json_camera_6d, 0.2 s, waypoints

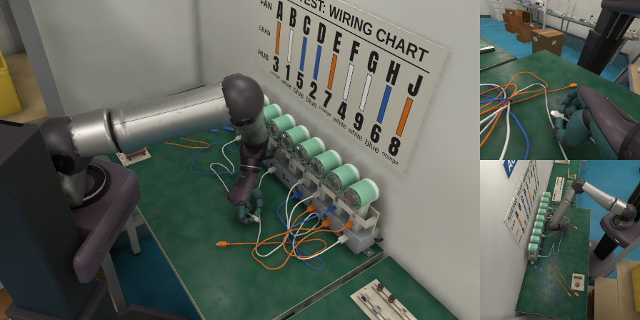R 40 169 1160, 30 87 39, -67 48 -57, 2, tips 17 34 107, 18 57 109, 7 45 63, -10 41 57, -22 41 51. Base. Camera 901, 1 -75 -66
{"arm": {"position": [0.040, 0.169, 1.160], "rotation": [0.679, 0.087, -0.729, -0.669, 0.483, -0.565], "gripper": 0.002, "thumb": [0.017, 0.034, 0.107], "index": [0.018, 0.057, 0.109], "middle": [0.007, 0.045, 0.063], "ring": [-0.010, 0.041, 0.057], "little": [-0.022, 0.041, 0.051]}, "base": [0.000, 0.000, 0.000]}

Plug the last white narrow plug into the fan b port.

{"arm": {"position": [0.032, 0.127, 1.154], "rotation": [0.742, 0.028, -0.669, -0.580, 0.526, -0.621], "gripper": 0.000, "thumb": [0.018, 0.043, 0.103], "index": [0.020, 0.047, 0.104], "middle": [0.007, 0.045, 0.062], "ring": [-0.010, 0.042, 0.056], "little": [-0.022, 0.042, 0.051]}, "base": [0.000, 0.000, 0.000]}
